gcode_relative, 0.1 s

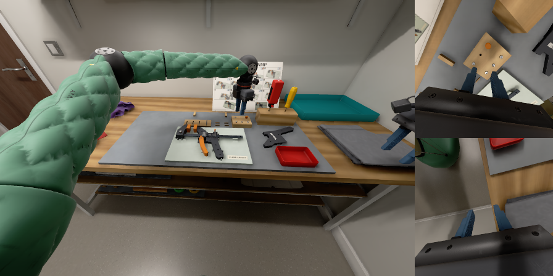R 453 -521 154, 0 0 -100, 100 0 0, 43. L 802 -132 93, -1 1 -100, -90 -43 1, 32. Base. Head 3 38. Camera 146 0 435, 78 5 -63, 5 -100 0

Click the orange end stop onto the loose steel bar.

T2 G91 G1 X6.3 Y-12.4 Z-3.3 A-0.1 B0.0 C1.2 S31.6
